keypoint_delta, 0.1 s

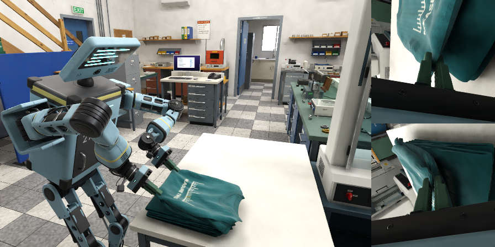R -118 579 818, 79 59 -19, -55 81 20, 6. L -54 586 1015, 73 58 -37, -54 82 20, 7. Base. Camera 696, 0 32 95, 100 1 0

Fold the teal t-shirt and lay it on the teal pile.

R500500500497504501504494498 L497501500505495499497506502 B500500500
